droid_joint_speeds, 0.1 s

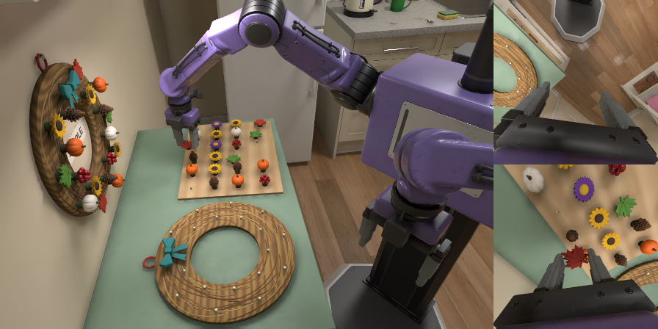R joints 137 25 -52 90 43 -58 -85, 351 -644 114, 0 0 -100, -46 89 0, 45. L joints 134 30 68 116 98 92 -133, 383 54 253, 0 0 -100, 0 100 0, 94. Torso joints 730. Base. Camera 769 146 738, -49 -59 -64, -74 67 -5

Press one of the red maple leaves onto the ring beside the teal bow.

[-0.09, -0.34, 0.42, 0.06, -0.08, 0.07, 0.10, 0.63, 0.00, -0.01, 0.00, -0.01, 0.00, 0.00, -0.01, 0.00, 0.000, 0.000, 0.000, 0.00]
